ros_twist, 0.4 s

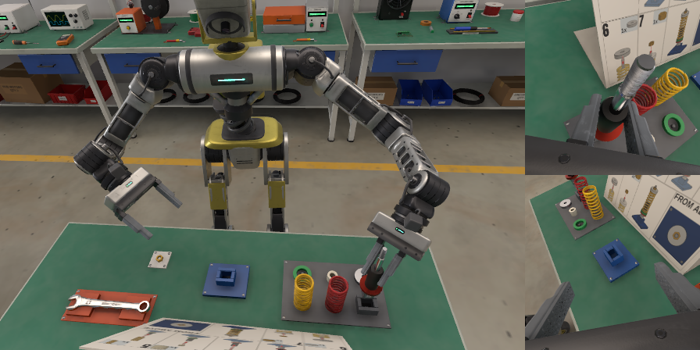R 451 -159 186, 37 71 -60, 89 -46 0, 95. L 587 311 146, 53 -52 -67, -70 -71 0, 27. Base. Camera 917 106 740, -74 -3 -67, 0 100 -5

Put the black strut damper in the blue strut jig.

right_twist: {linear: {x: 0.000, y: 0.000, z: 0.000}, angular: {x: 0.00, y: 0.00, z: 0.00}}
right_gripper: {position: 0.095}
left_twist: {linear: {x: -0.139, y: -0.135, z: 0.023}, angular: {x: 0.00, y: 0.00, z: 0.00}}
left_gripper: {position: 0.017}
cmd_vel: {linear: {x: 0.000, y: 0.000}, angular: {z: 0.000}}
